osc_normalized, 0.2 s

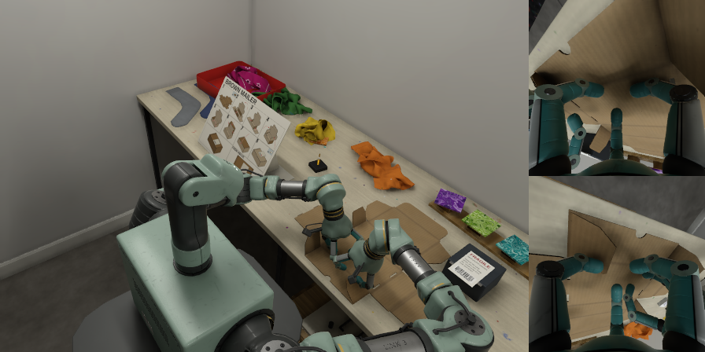R 513 -17 42, 4 33 -94, 21 92 33, 41, tips 0 -29 132, 24 14 133, -24 14 133. L 547 51 14, 7 -35 -94, 2 94 -35, 40, tips 0 28 132, 24 -14 133, -24 -14 133. Base. Camera -149 -433 984, 48 61 -63, 80 -60 3

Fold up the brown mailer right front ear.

[0.001, -0.002, -0.003, 0.000, 0.000, 0.000, 0.42, 0.000, 0.000, 0.000, 0.000, 0.000, 0.000, 0.000, 0.000, 0.000, 0.000, 0.000, 0.000, 0.000, 0.000, 0.000, 0.41, 0.000, 0.000, 0.000, 0.000, 0.000, 0.000, 0.000, 0.000, 0.000, 0.000, 0.000, 0.000]
